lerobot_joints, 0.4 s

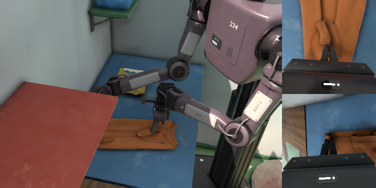R joints 20 -9 26 62 -30 -55 32, 627 -172 28, 48 39 -79, -33 -75 -57, 3. L joints 17 3 -69 85 -25 -86 68, 332 -106 32, 26 6 -96, -42 -89 -17, 4. Torso joints 813. Base. Camera 774 693 987, -33 -70 -64, -91 41 2
{"right_j1.pos": 19.9, "right_j2.pos": -9.3, "right_j3.pos": 25.8, "right_j4.pos": 62.2, "right_j5.pos": -30.1, "right_j6.pos": -54.5, "right_j7.pos": 31.9, "right_grip.pos": 3, "left_j1.pos": 17.4, "left_j2.pos": 2.5, "left_j3.pos": -69.5, "left_j4.pos": 85.0, "left_j5.pos": -25.4, "left_j6.pos": -86.0, "left_j7.pos": 67.7, "left_grip.pos": 3, "t1.pos": 812.8, "forward.pos": 0.0, "left.pos": 0.0, "turn_left.pos": 0.0}

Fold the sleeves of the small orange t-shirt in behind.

{"right_j1.pos": 19.9, "right_j2.pos": -9.4, "right_j3.pos": 25.7, "right_j4.pos": 62.2, "right_j5.pos": -29.9, "right_j6.pos": -54.4, "right_j7.pos": 32.0, "right_grip.pos": 2, "left_j1.pos": 17.5, "left_j2.pos": 2.7, "left_j3.pos": -69.4, "left_j4.pos": 85.0, "left_j5.pos": -25.5, "left_j6.pos": -86.0, "left_j7.pos": 67.7, "left_grip.pos": 2, "t1.pos": 812.8, "forward.pos": 0.0, "left.pos": 0.1, "turn_left.pos": 0.0}
